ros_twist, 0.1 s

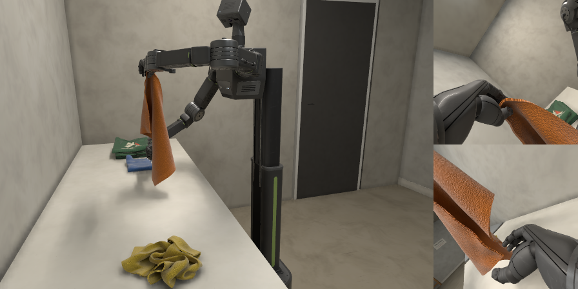R 464 -45 975, -47 87 -14, 88 48 0, 42, tips 12 12 105, 18 67 105, 3 67 105, -11 67 102, -23 69 92. L 494 47 1352, 17 -70 -70, -1 71 -71, 0, tips 15 -40 102, 18 -52 107, 5 -47 105, -10 -42 102, -23 -44 92. Base. Camera 587 1440 1372, -27 -93 -24, -96 28 -2

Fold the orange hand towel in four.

right_twist: {linear: {x: 0.002, y: 0.005, z: -0.004}, angular: {x: 0.00, y: 0.00, z: 0.00}}
right_gripper: {position: 0.042}
right_thumb: {thumb_x: 0.000, thumb_y: 0.000, thumb_z: 0.000}
right_index: {index_x: 0.000, index_y: 0.000, index_z: 0.000}
right_middle: {middle_x: 0.000, middle_y: 0.000, middle_z: 0.000}
right_ring: {ring_x: 0.000, ring_y: 0.000, ring_z: 0.000}
right_little: {little_x: 0.000, little_y: 0.000, little_z: 0.000}
left_twist: {linear: {x: 0.000, y: 0.000, z: 0.000}, angular: {x: 0.00, y: 0.00, z: 0.00}}
left_gripper: {position: 0.000}
left_thumb: {thumb_x: 0.000, thumb_y: 0.000, thumb_z: 0.000}
left_index: {index_x: 0.000, index_y: 0.000, index_z: 0.000}
left_middle: {middle_x: 0.000, middle_y: 0.000, middle_z: 0.000}
left_ring: {ring_x: 0.000, ring_y: 0.000, ring_z: 0.000}
left_little: {little_x: 0.000, little_y: 0.000, little_z: 0.000}
cmd_vel: {linear: {x: 0.000, y: 0.000}, angular: {z: 0.00}}
